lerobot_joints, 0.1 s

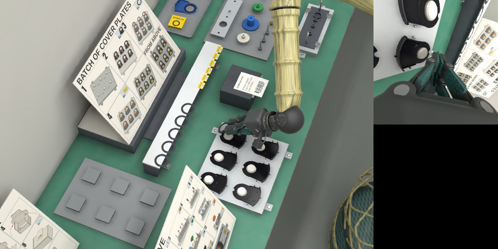R joints 112 30 50 126 44 86 41, 713 -131 70, 71 -33 -62, 56 -27 78, 0. Torso joints 580. Base. Camera 828 912 1716, 2 -54 -84, -100 3 -4
{"j1.pos": 112.1, "j2.pos": 29.7, "j3.pos": 50.3, "j4.pos": 126.2, "j5.pos": 44.2, "j6.pos": 85.7, "j7.pos": 41.2, "grip.pos": 0, "t1.pos": 579.6, "forward.pos": 0.0, "left.pos": 0.0, "turn_left.pos": 0.0}

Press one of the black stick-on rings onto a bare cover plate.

{"j1.pos": 111.7, "j2.pos": 29.2, "j3.pos": 50.7, "j4.pos": 126.1, "j5.pos": 45.3, "j6.pos": 85.4, "j7.pos": 41.2, "grip.pos": 0, "t1.pos": 579.7, "forward.pos": 0.0, "left.pos": 0.0, "turn_left.pos": 0.0}
